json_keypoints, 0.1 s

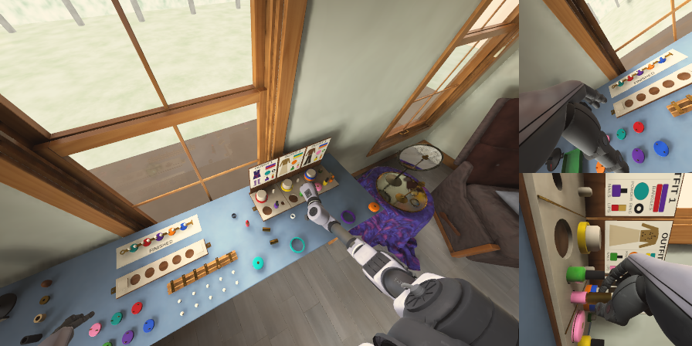R 461 -575 71, 24 -80 -55, 96 12 26, 6, tips 15 32 124, 22 61 125, 5 45 63, -12 43 56, -28 40 50. L 430 400 239, 0 0 -100, -100 0 0, 96, tips 15 12 123, 26 -105 124, 5 -106 125, -16 -106 122, -40 -102 103. Base. Camera 219 -43 908, 47 -35 -81, -59 -81 0
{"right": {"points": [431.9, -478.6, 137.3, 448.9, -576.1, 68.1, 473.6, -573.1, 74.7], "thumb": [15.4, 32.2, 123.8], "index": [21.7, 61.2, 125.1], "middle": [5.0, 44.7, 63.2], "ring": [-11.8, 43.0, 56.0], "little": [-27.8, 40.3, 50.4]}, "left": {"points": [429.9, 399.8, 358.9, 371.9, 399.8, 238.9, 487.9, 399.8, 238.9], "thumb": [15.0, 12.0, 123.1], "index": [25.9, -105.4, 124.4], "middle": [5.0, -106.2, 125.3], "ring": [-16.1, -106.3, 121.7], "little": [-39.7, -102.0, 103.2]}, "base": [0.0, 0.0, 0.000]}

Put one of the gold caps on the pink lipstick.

{"right": {"points": [431.9, -478.7, 137.5, 451.6, -575.7, 69.0, 470.8, -573.4, 74.1], "thumb": [17.4, 42.2, 121.8], "index": [20.7, 51.2, 122.1], "middle": [5.0, 44.7, 63.1], "ring": [-11.7, 43.1, 56.0], "little": [-27.6, 40.4, 50.4]}, "left": {"points": [429.9, 400.0, 358.9, 371.9, 399.9, 238.9, 487.9, 399.9, 238.9]}}
